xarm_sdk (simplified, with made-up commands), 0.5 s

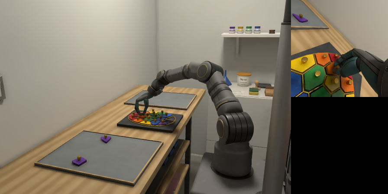R 527 -297 45, 0 16 -99, 98 18 3, 4, tips 13 30 104, 21 46 105, 6 48 105. Base. Camera 37 919 512, 34 -90 -28, -94 -35 -2
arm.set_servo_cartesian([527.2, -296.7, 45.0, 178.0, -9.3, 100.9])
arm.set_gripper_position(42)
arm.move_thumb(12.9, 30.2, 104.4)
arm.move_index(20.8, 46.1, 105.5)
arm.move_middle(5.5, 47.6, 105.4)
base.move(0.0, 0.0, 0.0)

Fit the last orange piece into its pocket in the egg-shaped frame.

arm.set_servo_cartesian([525.6, -292.6, 38.5, 177.3, 2.1, 100.9])
arm.set_gripper_position(0)
arm.move_thumb(15.0, 41.2, 100.4)
arm.move_index(18.8, 39.1, 102.5)
arm.move_middle(5.1, 41.6, 102.6)
base.move(0.0, 0.1, 0.0)
